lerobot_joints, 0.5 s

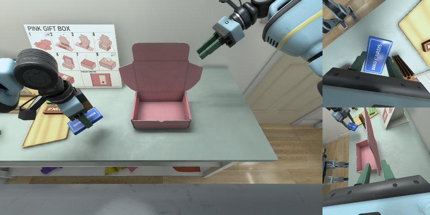R joints 116 31 -70 59 121 -89 -56, 625 -149 1049, -10 70 -71, 99 2 -12, 32. L joints 117 61 -90 122 89 -90 16, 427 279 909, -1 1 -100, 70 71 0, 57. Torso joints 391. Base. Head 0 53. Camera 194 0 1286, 60 0 -80, 0 -100 0
{"right_j1.pos": 115.7, "right_j2.pos": 31.2, "right_j3.pos": -69.5, "right_j4.pos": 59.4, "right_j5.pos": 120.5, "right_j6.pos": -88.6, "right_j7.pos": -56.5, "right_grip.pos": 30, "left_j1.pos": 117.1, "left_j2.pos": 61.5, "left_j3.pos": -89.7, "left_j4.pos": 122.2, "left_j5.pos": 89.4, "left_j6.pos": -90.4, "left_j7.pos": 16.1, "left_grip.pos": 52, "t1.pos": 390.8, "forward.pos": 0.0, "left.pos": 0.0, "turn_left.pos": 0.0, "pan.pos": -0.1, "tilt.pos": 53.0}

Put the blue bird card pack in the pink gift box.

{"right_j1.pos": 115.5, "right_j2.pos": 31.3, "right_j3.pos": -69.5, "right_j4.pos": 59.4, "right_j5.pos": 120.5, "right_j6.pos": -88.5, "right_j7.pos": -56.6, "right_grip.pos": 30, "left_j1.pos": 117.9, "left_j2.pos": 40.9, "left_j3.pos": -90.8, "left_j4.pos": 113.0, "left_j5.pos": 89.6, "left_j6.pos": -89.4, "left_j7.pos": 43.9, "left_grip.pos": 50, "t1.pos": 391.8, "forward.pos": -0.2, "left.pos": -0.1, "turn_left.pos": 0.0, "pan.pos": -0.1, "tilt.pos": 53.0}
